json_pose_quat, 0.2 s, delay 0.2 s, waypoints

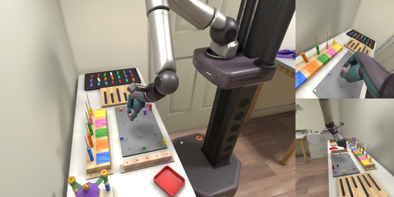R 515 130 109, 33 7 -94, 20 -98 0, 1, tips 15 36 125, 16 58 126, 7 44 65, -10 41 59, -21 41 53. Base. Camera 614 699 611, -23 -78 -59, -96 29 -1
{"arm": {"position": [0.515, 0.130, 0.109], "rotation": [0.018, -0.980, -0.100, -0.172], "gripper": 0.001, "thumb": [0.015, 0.036, 0.125], "index": [0.016, 0.058, 0.126], "middle": [0.007, 0.044, 0.065], "ring": [-0.010, 0.041, 0.059], "little": [-0.021, 0.041, 0.053]}, "base": [0.000, 0.000, 0.000]}

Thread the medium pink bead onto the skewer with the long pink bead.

{"arm": {"position": [0.623, 0.061, 0.170], "rotation": [0.016, -0.981, -0.092, -0.171], "gripper": 0.000, "thumb": [0.016, 0.044, 0.122], "index": [0.018, 0.050, 0.123], "middle": [0.007, 0.045, 0.065], "ring": [-0.010, 0.042, 0.058]}}
